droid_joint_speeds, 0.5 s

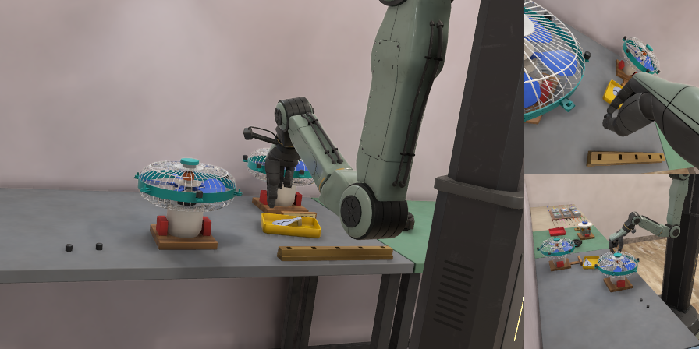R joints 22 -3 123 -16 -86 23, 480 -204 131, 0 0 -100, 65 -76 0, 2, tips 20 41 149, 22 71 150, 8 53 79, -13 49 71. Torso joints 721. Base. Camera -369 885 466, 62 -76 -20, -75 -65 12

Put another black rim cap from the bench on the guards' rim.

[-0.57, 0.26, 0.07, -0.53, -0.66, 0.64, 1.00, 0.000, 0.000, 0.000, 0.000, 0.000, 0.000, 0.000, 0.000, 0.000, 0.000, 0.000, 0.000, 0.000, 0.000, 0.000, 0.000]
